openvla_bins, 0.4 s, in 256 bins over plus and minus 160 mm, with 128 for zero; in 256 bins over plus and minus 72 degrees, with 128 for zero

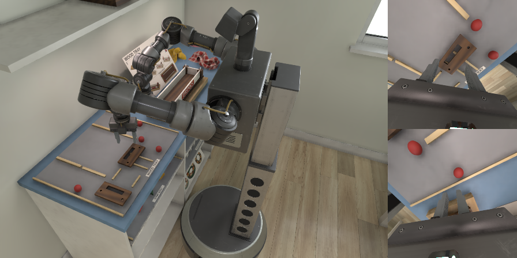R -249 -89 1366, -4 74 67, -81 -42 42, 20. L -306 51 1179, -3 74 67, 100 -1 5, 62. Base. Camera 948, 3 -74 -67

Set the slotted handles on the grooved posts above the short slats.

128 128 127 128 127 127 47 128 129 127 128 128 128 144 128 128 147
